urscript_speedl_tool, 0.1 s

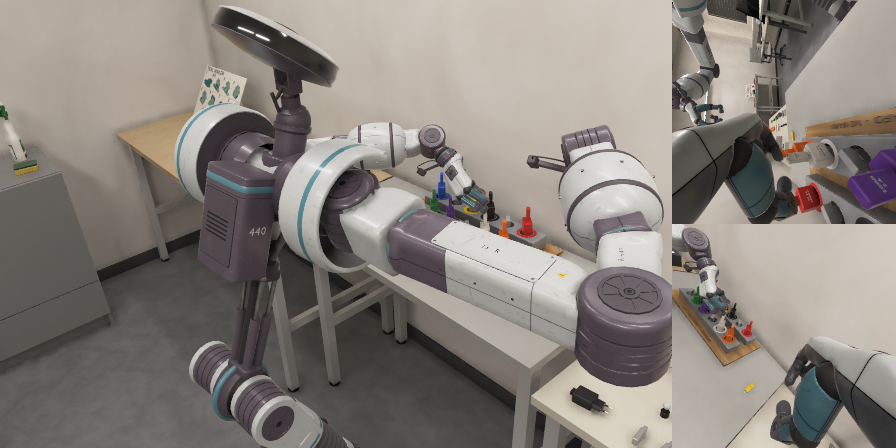R 468 683 1110, 0 100 0, 54 0 84, 15, tips 25 33 133, 26 83 135, 9 54 93. L 370 851 1531, 76 64 -9, 11 0 99, 15, tips 24 -33 133, 26 -83 135, 9 -55 90. Base. Camera 1008, -5 50 87, 100 9 0

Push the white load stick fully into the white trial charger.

speedl(in_tool([0.000, 0.000, 0.000, 0.00, 0.00, 0.00]), a=5) # right
rq_move(223) # right
set_thumb([0.000, 0.000, 0.000]) # right
set_index([0.000, 0.000, 0.000]) # right
set_middle([0.000, 0.000, 0.000]) # right
speedl(in_tool([0.032, 0.004, 0.026, 0.00, 0.00, 0.00]), a=5) # left
rq_move(225) # left
set_thumb([0.000, 0.000, 0.000]) # left
set_index([0.000, 0.000, 0.000]) # left
set_middle([0.000, 0.000, 0.000]) # left
set_base([0.000, 0.000, 0.00])
